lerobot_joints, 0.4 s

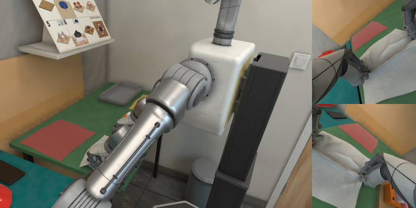R joints 26 17 -77 119 -5 -97 76, 411 47 17, -5 0 -100, 99 16 -5, 0, tips 18 49 133, 27 61 135, 9 59 136, -11 47 60. L joints 11 61 -73 138 -12 -82 95, 376 247 16, 1 -1 -100, -99 -16 -1, 0, tips 17 -43 132, 28 -54 136, 6 -64 131, -11 -47 60. Torso joints 759. Base. Camera -118 771 696, 40 -79 -46, -86 -50 10
{"right_j1.pos": 26.4, "right_j2.pos": 16.7, "right_j3.pos": -76.6, "right_j4.pos": 118.5, "right_j5.pos": -4.7, "right_j6.pos": -97.5, "right_j7.pos": 76.0, "right_grip.pos": 0, "right_thumb_x.pos": 18.4, "right_thumb_y.pos": 48.7, "right_thumb_z.pos": 132.6, "right_index_x.pos": 26.8, "right_index_y.pos": 60.6, "right_index_z.pos": 135.0, "right_middle_x.pos": 9.4, "right_middle_y.pos": 59.3, "right_middle_z.pos": 135.6, "right_ring_x.pos": -10.8, "right_ring_y.pos": 47.0, "right_ring_z.pos": 60.3, "left_j1.pos": 11.1, "left_j2.pos": 60.7, "left_j3.pos": -72.8, "left_j4.pos": 138.0, "left_j5.pos": -12.2, "left_j6.pos": -82.0, "left_j7.pos": 95.2, "left_grip.pos": 0, "left_thumb_x.pos": 17.5, "left_thumb_y.pos": -43.0, "left_thumb_z.pos": 132.1, "left_index_x.pos": 27.7, "left_index_y.pos": -54.3, "left_index_z.pos": 135.8, "left_middle_x.pos": 6.5, "left_middle_y.pos": -63.7, "left_middle_z.pos": 131.4, "left_ring_x.pos": -11.4, "left_ring_y.pos": -46.5, "left_ring_z.pos": 60.4, "t1.pos": 759.0, "forward.pos": 0.0, "left.pos": 0.0, "turn_left.pos": 0.0}

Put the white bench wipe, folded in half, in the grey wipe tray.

{"right_j1.pos": 26.3, "right_j2.pos": 16.7, "right_j3.pos": -76.6, "right_j4.pos": 118.5, "right_j5.pos": -4.7, "right_j6.pos": -97.4, "right_j7.pos": 76.0, "right_grip.pos": 0, "right_thumb_x.pos": 21.4, "right_thumb_y.pos": 76.9, "right_thumb_z.pos": 117.1, "right_index_x.pos": 22.9, "right_index_y.pos": 45.5, "right_index_z.pos": 128.7, "right_middle_x.pos": 4.9, "right_middle_y.pos": 42.2, "right_middle_z.pos": 126.1, "right_ring_x.pos": -10.8, "right_ring_y.pos": 47.0, "right_ring_z.pos": 60.3, "left_j1.pos": 11.6, "left_j2.pos": 61.0, "left_j3.pos": -72.5, "left_j4.pos": 138.7, "left_j5.pos": -10.8, "left_j6.pos": -82.8, "left_j7.pos": 94.5, "left_grip.pos": 0, "left_thumb_x.pos": 18.2, "left_thumb_y.pos": -53.1, "left_thumb_z.pos": 128.7, "left_index_x.pos": 24.3, "left_index_y.pos": -51.1, "left_index_z.pos": 133.6, "left_middle_x.pos": 6.6, "left_middle_y.pos": -62.3, "left_middle_z.pos": 132.5, "left_ring_x.pos": -11.4, "left_ring_y.pos": -45.6, "left_ring_z.pos": 64.8, "t1.pos": 758.8, "forward.pos": 0.1, "left.pos": -0.1, "turn_left.pos": 0.0}
